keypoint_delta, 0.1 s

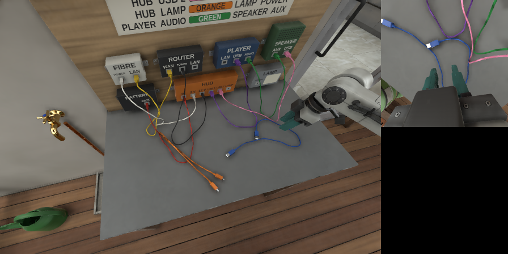R 372 500 341, -24 97 9, 37 0 93, 32. Base. Head -14 57. Camera 602, 0 84 54, 100 0 0

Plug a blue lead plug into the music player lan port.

R499500508497497485474497491 B500500500
